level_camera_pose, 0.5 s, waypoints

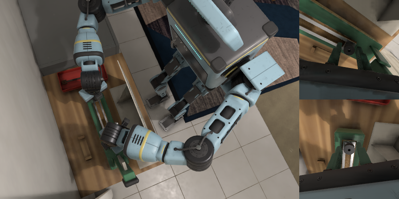R -104 1157 379, 1 100 0, 76 0 65, 36. L -17 1158 170, 1 100 -2, 64 -2 -76, 36. Base. Camera 1264, 12 94 31, 99 -12 0
R474789345501600500576500565036 L496789292501600498564498424036 B500500500

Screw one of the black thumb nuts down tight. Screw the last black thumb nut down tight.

R474789345501600500514500599036 L496789292501600498599499485036
